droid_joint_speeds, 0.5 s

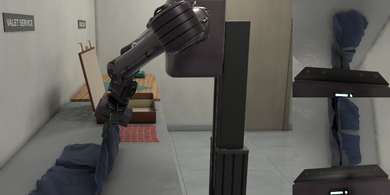R joints 92 79 -124 138 -34 -23 37, 352 -163 215, 33 37 -87, 94 0 35, 3. L joints 93 79 -125 138 -34 -23 37, 350 164 214, 33 -37 -87, 94 0 35, 3. Torso joints 875. Base. Camera 219 1235 571, -1 -98 -21, -100 1 0

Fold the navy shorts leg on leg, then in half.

[-0.76, 0.07, 0.02, -0.05, 0.84, -0.25, -0.79, 1.00, -0.84, 0.07, 0.12, -0.05, 0.80, -0.26, -0.78, 1.00, 0.001, 0.000, 0.000, 0.000]
